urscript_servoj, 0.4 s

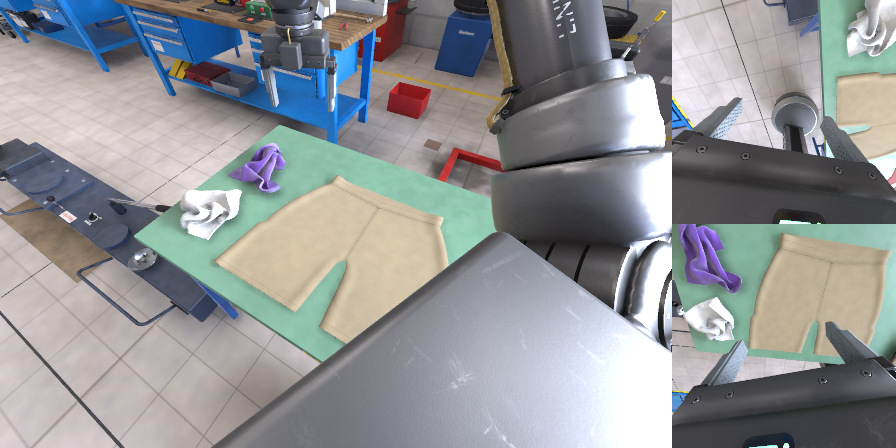R joints 135 20 -138 81 -69 46 6, 585 -287 1174, 0 0 -100, -71 -71 0, 110. L joints 135 20 -132 81 -75 44 142, 575 265 1188, 0 0 -100, 0 -100 0, 110. Torso joints 747. Base. Head -35 52. Camera 113 -43 1436, 51 -35 -79, -57 -82 0
servoj([2.3603, 0.3444, -2.4161, 1.4097, -1.1999, 0.8023, 0.1090]) # right
rq_move(0) # right
servoj([2.3536, 0.3469, -2.2998, 1.4200, -1.3010, 0.7760, 2.4749]) # left
rq_move(0) # left
set_torso([0.747])
set_base([0.000, 0.000, 0.0000])
set_head([-0.6086, 0.9057])

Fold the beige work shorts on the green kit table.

servoj([2.3653, 0.3433, -2.4145, 1.4062, -1.2078, 0.8074, 0.1030]) # right
servoj([2.3597, 0.3445, -2.3043, 1.4167, -1.3031, 0.7829, 2.4702]) # left
set_torso([0.705])
